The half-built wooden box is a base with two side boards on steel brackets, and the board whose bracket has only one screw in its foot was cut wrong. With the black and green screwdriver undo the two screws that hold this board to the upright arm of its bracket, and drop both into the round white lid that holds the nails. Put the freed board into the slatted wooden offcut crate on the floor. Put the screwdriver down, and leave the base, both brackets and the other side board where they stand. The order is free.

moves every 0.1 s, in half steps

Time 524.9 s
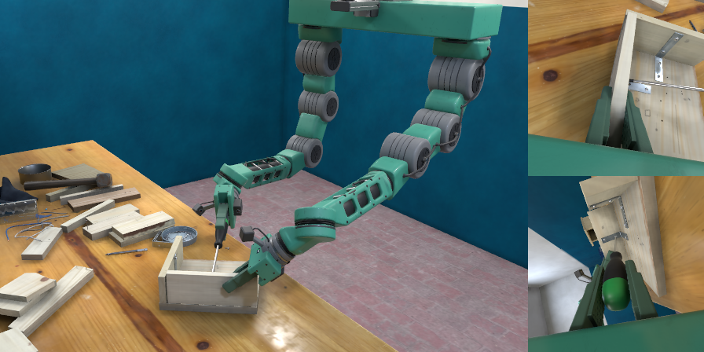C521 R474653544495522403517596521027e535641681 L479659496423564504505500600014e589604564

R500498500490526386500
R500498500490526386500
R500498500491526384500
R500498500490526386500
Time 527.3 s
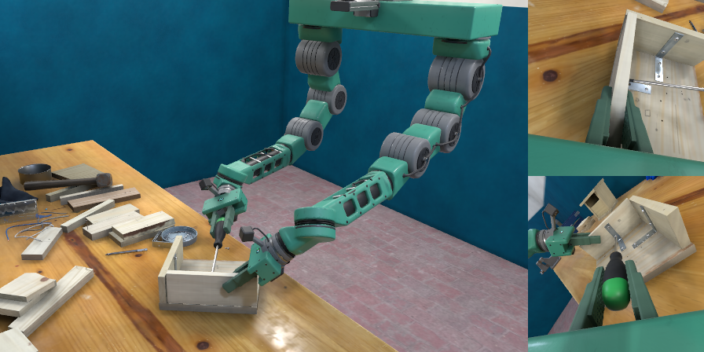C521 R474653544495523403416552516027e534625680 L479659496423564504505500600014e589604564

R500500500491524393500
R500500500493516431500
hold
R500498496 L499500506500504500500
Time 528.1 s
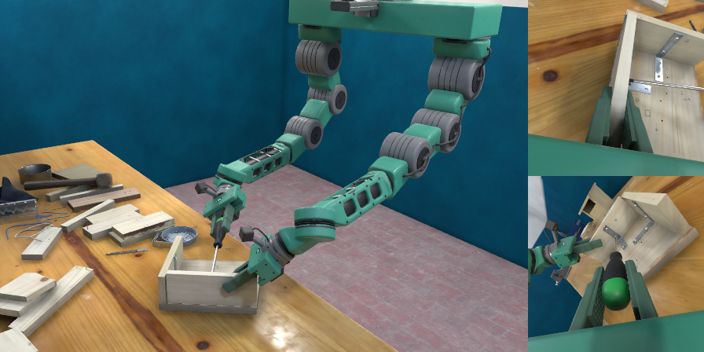C521 R474653544496523403416552516027e534624680 L479659496423564504505500600014e589604564

R500500491507472617500
R500500491507472617500
R501500492509474618500
R501500492508474620500
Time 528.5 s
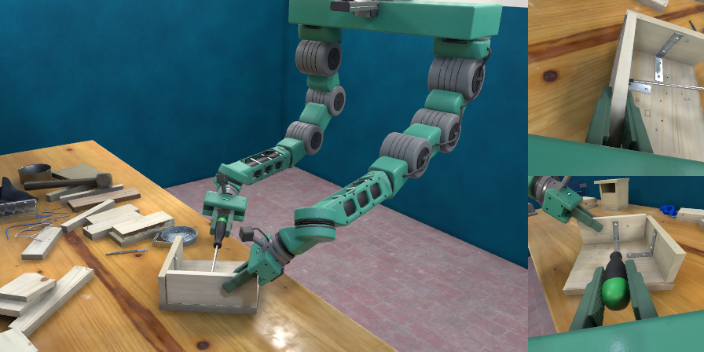C521 R474653544495523403404472498027e535629680 L479659496423564504505500600014e589604564

R501500492509474618500
R500500491509472618500
R500500491509474616500
R500500491508474615500
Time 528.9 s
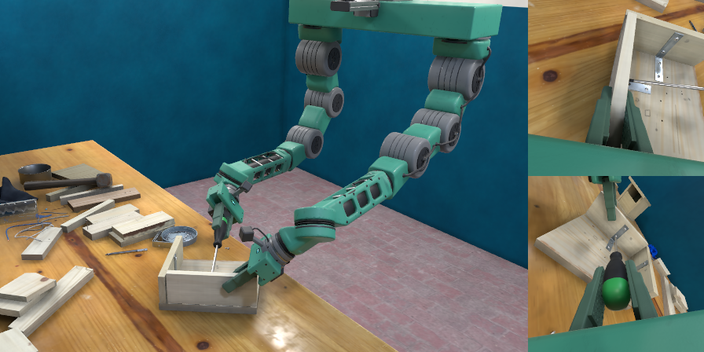C521 R474652544495523403457412481027e535632681 L479659496423564504505500600014e588604564

R500502491507474617500
R500500491509474618500
R500500491509474618500
R500500491509474618500
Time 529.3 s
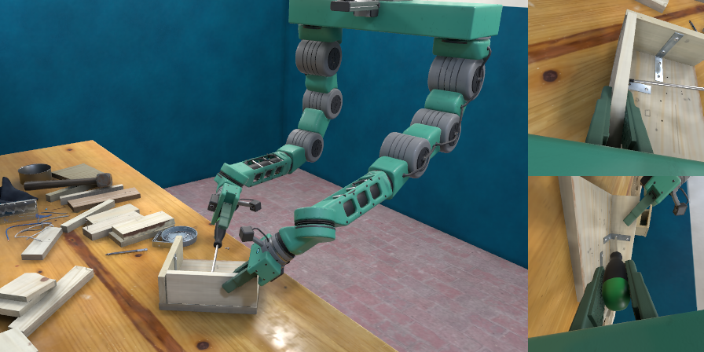C521 R474653544494523403540411477027e535636681 L479659496423564504505500600014e588603564

R499500493507474617500
R498500490509474618500
R498500490509474618500
R500500491509474618500
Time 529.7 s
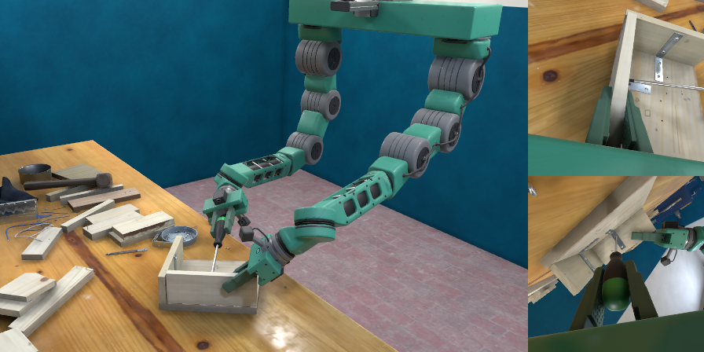C521 R474653545495522403595472489027e535638681 L479659496423564504505500600014e588603564

R500500491507474617500
R500500491507474617500
R500498491507474617500
R500498491507474617500
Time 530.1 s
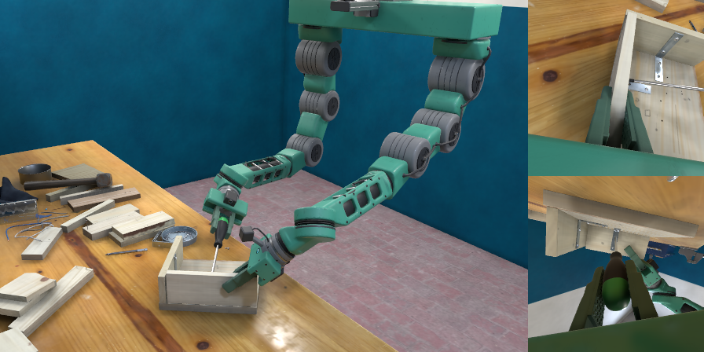C521 R474653545495522403585552507027e535640681 L479659496423564504505500600014e588604564

R500498491507474617500
R500498491507474617500
R500498491508472620500
R500498491507474617500
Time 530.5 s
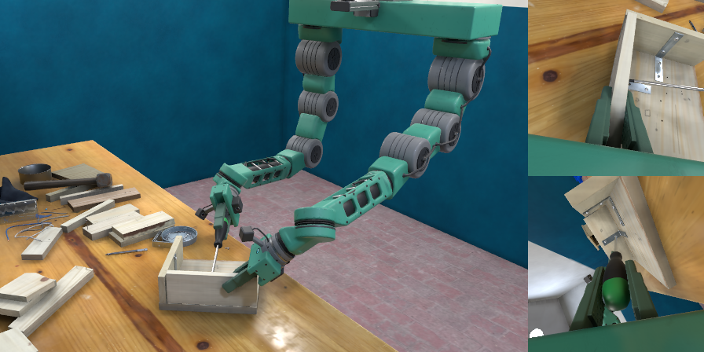C521 R474653545496522403517596521027e535641681 L479659496423564504505500600014e588604564

R500500491506476608500
R500498491505484572500
R500498491501492531500
R500500491
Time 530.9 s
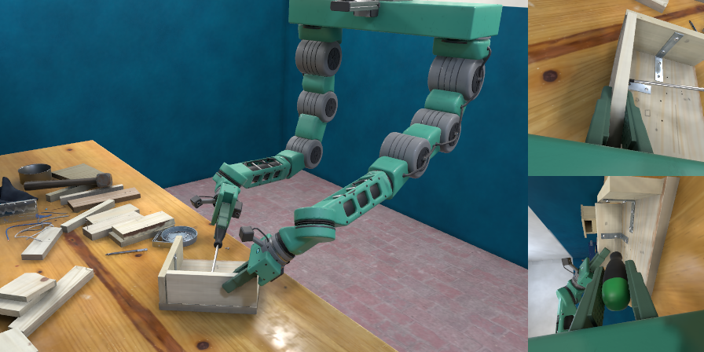C521 R474653545496523403475594523027e535641681 L479659496423564504505500600014e588604564

hold
hold
R500500496 L499500506500502500500
R500498500499502493500 L501500503
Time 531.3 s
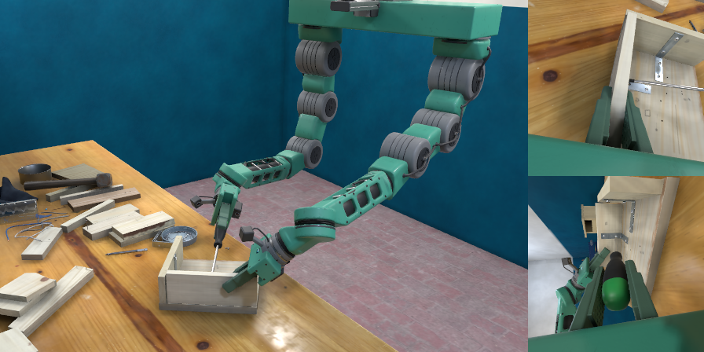C521 R474653545496523403475594523027e535641681 L479659496423564504505500600014e589604564

R500498500496510455500 L500500500502500501500
R500500500493520413500 L500500500
R500500500489526392500
R500498500490526386500
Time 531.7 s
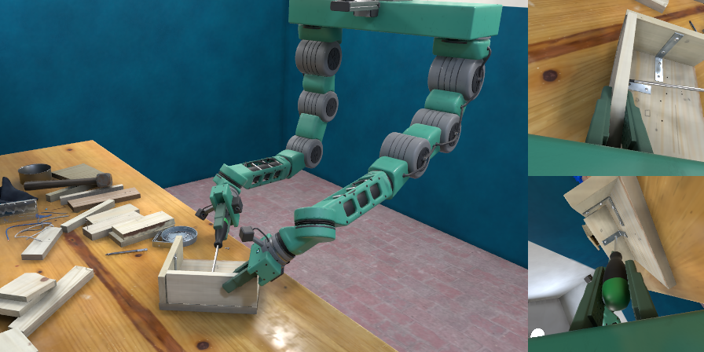C521 R474653545496522402538591518027e535641681 L479659496423564504505500600014e589604564

R500498500492526387500
R500498500492526387500
R500498500490528386500
R500498500490528386500
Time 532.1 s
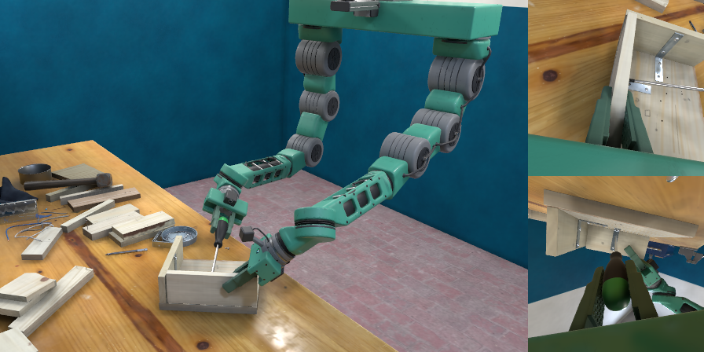C521 R474653545495522403594533503027e535640681 L479659496423564504505500600014e589604564

R500498500490526386500
R498498499490528386500
R498498499490528386500
R498498499491528384500
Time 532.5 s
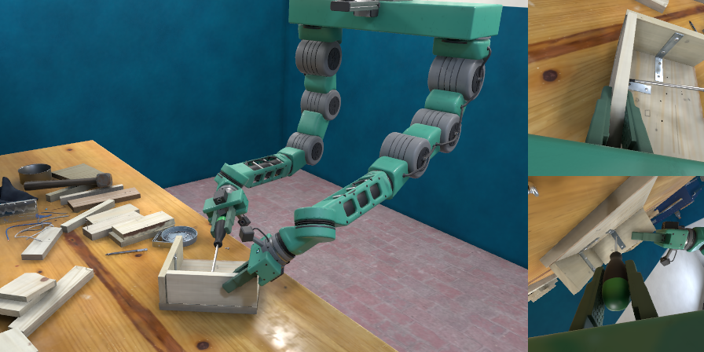C521 R474653545494522403587453484027e536638681 L479659496423564504505500600014e589604564

R498500499491528384500
R498500499490528386500
R498500499490528386500
R498498499492528387500
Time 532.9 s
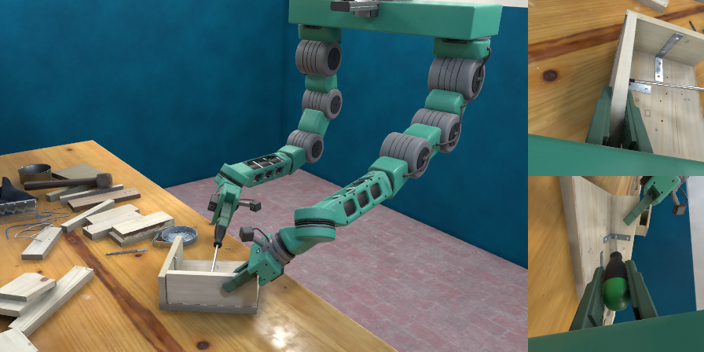C521 R474653545494522403520405477027e536636681 L479659496423564504505500600014e589604564

R498498499492526387500
R498500499491528384500
R500500500491528384500
R500500500492528387500
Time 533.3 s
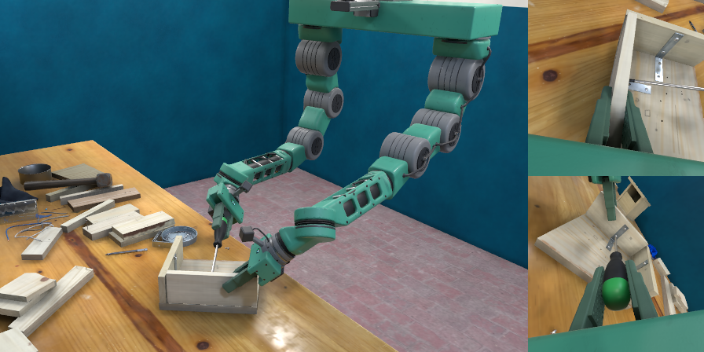C521 R474653545495523403439422485027e535634681 L479659496423564504505500600014e589604564

R500500500492528387500
R498500499490526386500
R498498499490526386500
R498498499492526385500
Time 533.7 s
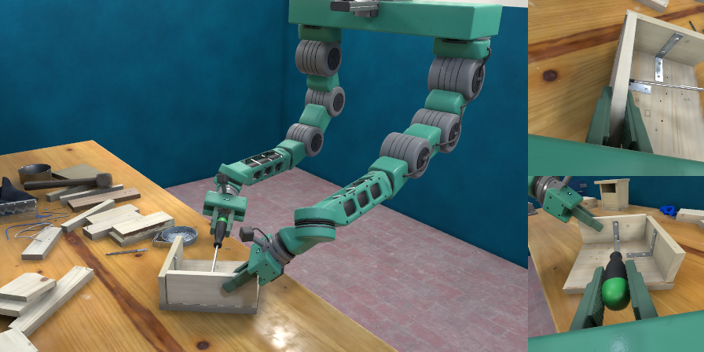C521 R474653545495523403400492503027e535630681 L479659496423564504505500600014e589604564

R500498500492528385500
R500500500490526386500
R500500500490526386500
R500498500493524394500
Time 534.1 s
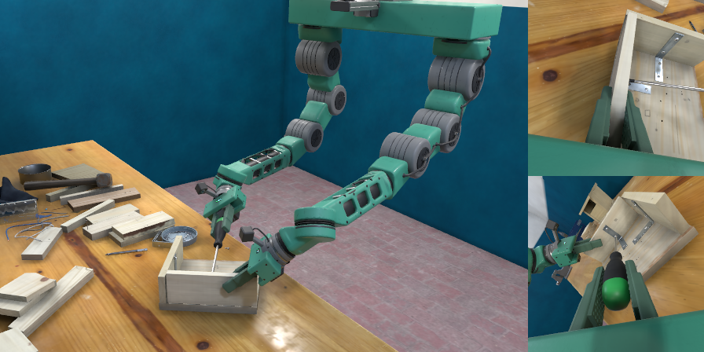C521 R474653545496523403429568519027e535626680 L479659496423564504505500600014e589604564

R501498498495516432500 L499500502500502500500
R499500497496506474500
R498498495 L499500506500504500500
R500498491499498508500 L498500510500506500500
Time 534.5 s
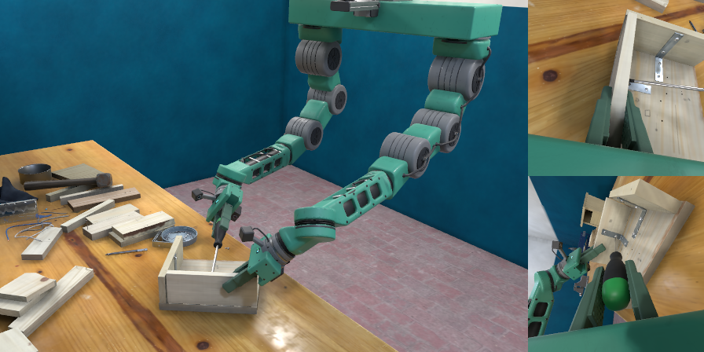C521 R474653545496523403445581521027e534625680 L479659496423564504505500600014e589604564

R500498491503490547500
R500498489506480588500 L500500511
R500498491507474613500
R500500491507474617500
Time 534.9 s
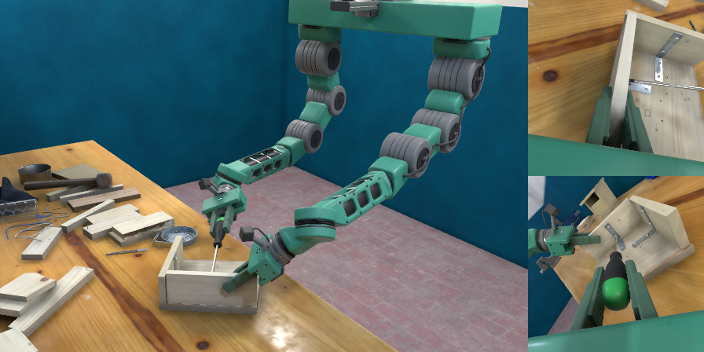C521 R474653545496523403407534512027e535627680 L479659496423564504505500600014e589604564

R500500491507474617500
R500498491507474617500
R500500491507474617500
R500500491509474618500
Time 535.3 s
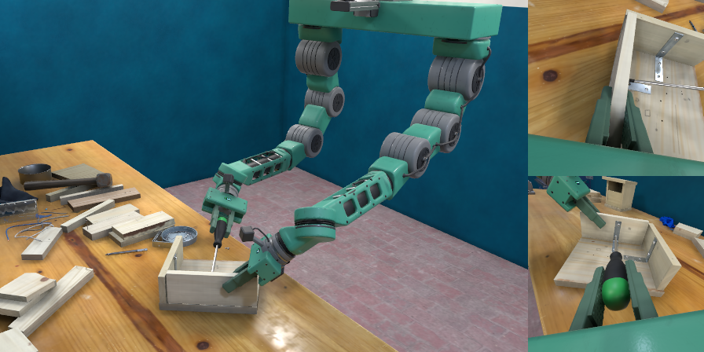C521 R474653545495523403412454493027e535631681 L479659496423564504505500600014e589604564

R500500491509474618500
R500500491508474620500
R500500491507474617500
R500500491509474618500
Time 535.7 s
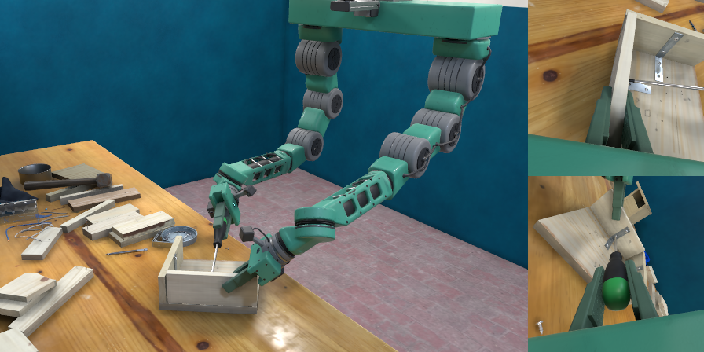C521 R474653545495523403477405479027e535635681 L479659496423564504505500600014e589604564

R500500491507476617500
R500500491508474620500
R500500491509474618500
R498500490509474618500
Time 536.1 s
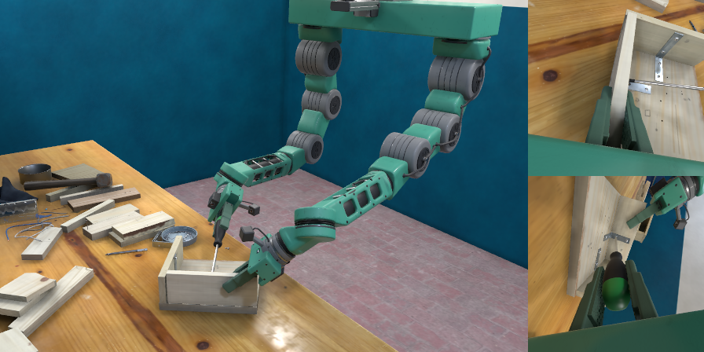C521 R474652545495523403558421478027e535637681 L479659496423564504505500600014e589604564

R498502490506474619500
R498500490506474619500
R498498490509476618500
R500498491508476620500
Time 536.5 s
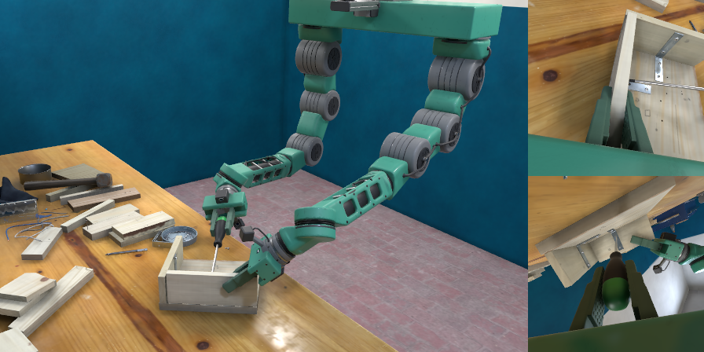C521 R474653545495522403599492493027e535639681 L479659496423564504505500600014e589604564

R500500491506476619500
R498500490506474619500
R498498490507474617500
R498498490509474618500
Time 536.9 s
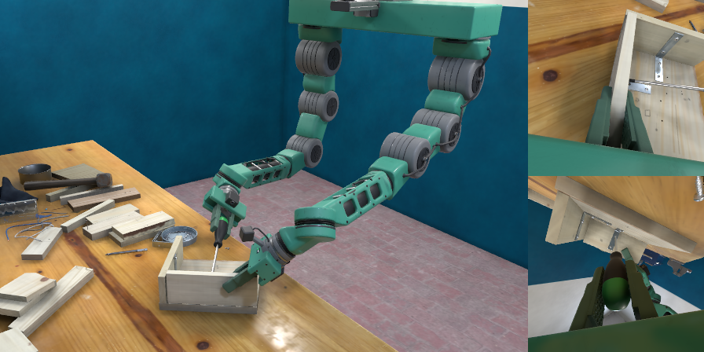C521 R474653545496522403573568512027e535640681 L479659496423564504505500600014e589604564

R500498491507474617500
R500498491506474619500
R500498491506474619500
R500498491506476610500
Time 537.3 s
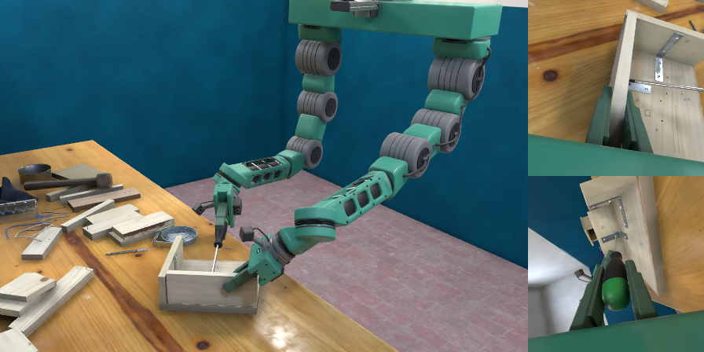C521 R474653545496522403496597523027e535641681 L479659496423564504505500600014e589604564

R500498491503484571500
R500498489500494529500
hold
R500500491498500504500
hold
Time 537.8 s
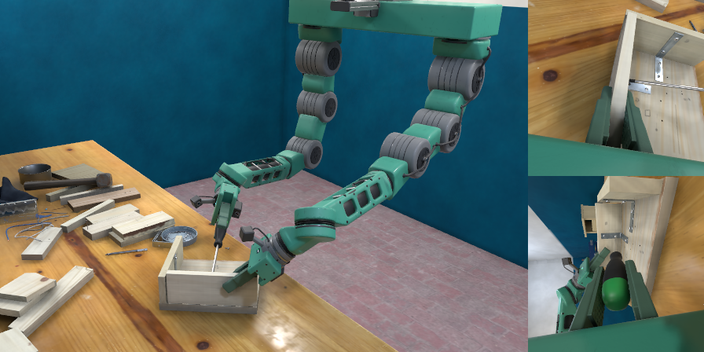C521 R474653545496523403475594523027e535642681 L479659496423564504505500600014e589604564

hold
R500498496 L499500506502504501500
R503498499498502495500 L499500502502502501500
R502500501495512456500 L500500500
R500500500493520413500 L500500500500500500500
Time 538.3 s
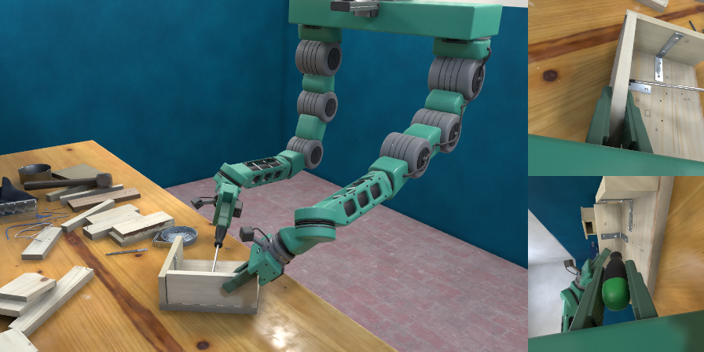C521 R474653545495522403487597523027e535642681 L479659496423564504505500600014e589604564

R500498500490524390500
R500498500490526386500
R500498500490526386500
R500498500490526386500
